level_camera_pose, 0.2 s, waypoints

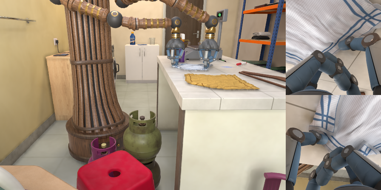R 232 227 1407, 2 100 -8, -45 -6 -89, 41, tips 0 -30 174, -26 0 110, 0 30 178, 17 0 142. L 431 227 1316, -3 100 -5, 45 6 89, 36, tips 0 28 173, -26 0 110, 0 -27 177, 17 0 142. Camera 1072, 0 31 95, 100 0 0
R558557602502600492455494411041t500500500i500500500m500500500r500500500 L608557579497600495545506589036t500500500i500500500m500500500r500500500

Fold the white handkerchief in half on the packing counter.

R558555602502600492455494411045t500497501i500500503m500502501r506500492 L608555579497600495545506589044t500503501i500500503m500495502r506500491
